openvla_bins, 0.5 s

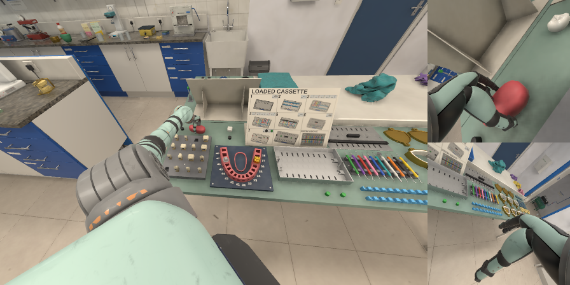R 483 247 266, 5 68 73, 78 -49 39, 81, tips 13 -10 103, 18 89 104, 3 90 105. L -100 -90 941, 5 68 73, -30 71 -63, 39, tips 13 -4 104, 13 -74 105, 5 -37 63. Base. Head 52 45. Camera 1430, -5 -67 -74

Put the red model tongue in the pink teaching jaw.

128 128 128 128 128 128 255 128 128 128 128 128 128 128 128 128 128 129 128 128 128 128 46 129 114 126 129 144 126 128 127 126 128 128 128 128 128
